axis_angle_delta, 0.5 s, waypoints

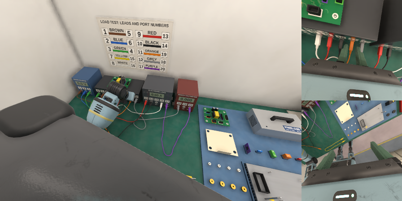R 378 -210 493, 0 0 -100, 0 -100 0, 110. L 518 400 66, 51 13 -85, 23 -97 -1, 24. Base. Head 28 47. Camera 118 37 616, 60 31 -73, 46 -89 0

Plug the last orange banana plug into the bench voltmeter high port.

right position: 0.0 0.0 0.0
left position: -6.5 -2.9 2.5; rotation: 0.01 0.02 -1.00 29.6
base: 0.0 0.0 0.0
